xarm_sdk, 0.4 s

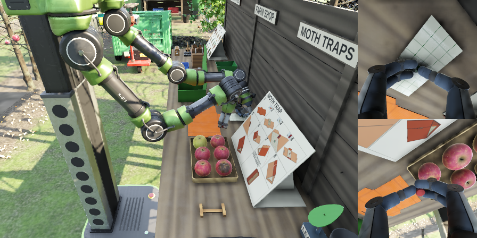R 576 -14 110, -13 1 -99, -42 -90 5, 2, tips 0 -10 129, 12 4 130, -12 14 131. L 731 222 10, 2 -3 -100, 53 -84 4, 4, tips 0 10 129, 12 -8 131, -12 -14 131. Base. Camera 393 -934 732, -3 85 -53, 100 1 -3
right.set_servo_cartesian([575.6, -13.6, 109.6, 177.1, 6.9, -25.4])
right.set_gripper_position(13)
right.move_thumb(0.0, -9.9, 128.6)
right.move_index(11.5, 3.8, 129.5)
right.move_middle(-11.5, 14.4, 130.9)
left.set_servo_cartesian([730.6, 222.1, 10.4, 177.7, -0.2, 32.3])
left.set_gripper_position(26)
left.move_thumb(0.0, 9.8, 129.0)
left.move_index(11.5, -8.3, 131.2)
left.move_middle(-11.5, -14.2, 130.7)
base.move(0.0, 0.0, 0.0)

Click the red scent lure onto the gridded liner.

right.set_servo_cartesian([575.2, -13.8, 109.8, 177.2, 6.8, -25.5])
right.set_gripper_position(0)
right.move_thumb(0.0, -7.7, 127.5)
right.move_index(11.5, 5.1, 130.4)
right.move_middle(-11.5, 6.4, 125.9)
left.set_servo_cartesian([696.4, 208.0, 49.2, 178.1, -0.1, 32.8])
left.set_gripper_position(0)
left.move_thumb(0.0, 3.1, 125.1)
left.move_index(11.5, -3.3, 127.9)
left.move_middle(-11.5, -8.2, 127.9)
base.move(-0.1, 0.2, 0.0)
